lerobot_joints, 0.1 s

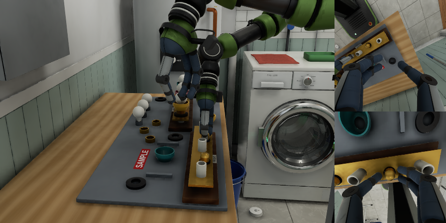R joints -32 0 70 41 -53 105, 381 38 76, 0 -1 -100, -5 -100 1, 33, tips 0 -27 145, 12 24 146, -12 24 146. L joints 1 -10 114 -32 -80 -127, 437 287 271, 0 0 -100, 57 82 0, 33, tips 0 25 145, 12 -25 147, -12 -25 147. Torso joints 840. Base. Camera 373 971 470, 12 -94 -33, -99 -13 -1
{"right_j1.pos": -32.5, "right_j2.pos": 0.4, "right_j3.pos": 70.5, "right_j4.pos": 40.7, "right_j5.pos": -53.1, "right_j6.pos": 105.2, "right_grip.pos": 27, "right_thumb_x.pos": 0.0, "right_thumb_y.pos": -26.9, "right_thumb_z.pos": 145.1, "right_index_x.pos": 11.5, "right_index_y.pos": 23.8, "right_index_z.pos": 146.4, "right_middle_x.pos": -11.5, "right_middle_y.pos": 23.5, "right_middle_z.pos": 146.5, "left_j1.pos": 1.3, "left_j2.pos": -9.7, "left_j3.pos": 114.1, "left_j4.pos": -31.9, "left_j5.pos": -79.7, "left_j6.pos": -127.1, "left_grip.pos": 26, "left_thumb_x.pos": 0.0, "left_thumb_y.pos": 25.3, "left_thumb_z.pos": 145.3, "left_index_x.pos": 11.5, "left_index_y.pos": -24.7, "left_index_z.pos": 146.7, "left_middle_x.pos": -11.5, "left_middle_y.pos": -24.5, "left_middle_z.pos": 146.8, "t1.pos": 840.2, "forward.pos": 0.0, "left.pos": 0.0, "turn_left.pos": 0.0}

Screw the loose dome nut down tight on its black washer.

{"right_j1.pos": -30.5, "right_j2.pos": 6.5, "right_j3.pos": 63.1, "right_j4.pos": 42.3, "right_j5.pos": -73.4, "right_j6.pos": 77.9, "right_grip.pos": 26, "right_thumb_x.pos": 0.0, "right_thumb_y.pos": -26.6, "right_thumb_z.pos": 145.0, "right_index_x.pos": 11.5, "right_index_y.pos": 23.9, "right_index_z.pos": 146.3, "right_middle_x.pos": -11.5, "right_middle_y.pos": 23.9, "right_middle_z.pos": 146.4, "left_j1.pos": 1.4, "left_j2.pos": -9.7, "left_j3.pos": 114.1, "left_j4.pos": -31.9, "left_j5.pos": -79.7, "left_j6.pos": -127.1, "left_grip.pos": 26, "left_thumb_x.pos": 0.0, "left_thumb_y.pos": 24.8, "left_thumb_z.pos": 145.6, "left_index_x.pos": 11.5, "left_index_y.pos": -24.9, "left_index_z.pos": 146.7, "left_middle_x.pos": -11.5, "left_middle_y.pos": -24.3, "left_middle_z.pos": 146.8, "t1.pos": 840.2, "forward.pos": 0.0, "left.pos": 0.0, "turn_left.pos": 0.0}
